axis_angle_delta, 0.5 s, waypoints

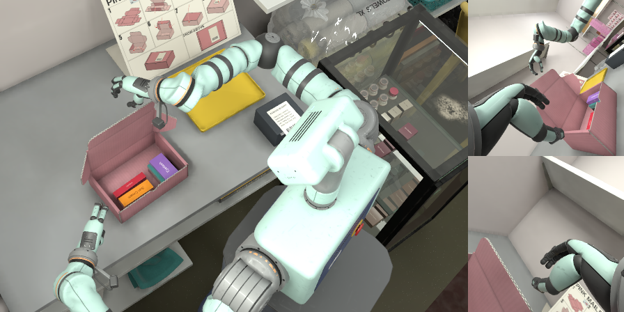R 556 27 1175, 41 13 -90, 90 12 42, 28, tips 13 20 104, 18 59 105, 3 62 105. L 428 264 1031, 35 -58 -74, -38 63 -67, 49, tips 13 -8 104, 18 -70 105, 3 -71 105. Base. Camera -76 549 2340, 24 -42 -87, -80 -60 7

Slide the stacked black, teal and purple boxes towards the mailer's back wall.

right position: -1.4 0.8 -0.8; rotation: 0.86 -0.18 -0.48 9.1; gripper: 3.2; thumb: -0.1 -0.3 0.0; index: 0.0 0.2 0.0; middle: 0.0 0.0 0.0
left position: 0.0 0.0 0.0; gripper: 4.9; thumb: 0.0 0.0 0.0; index: 0.0 0.0 0.0; middle: 0.0 -0.1 0.0
base: 0.0 0.0 0.0
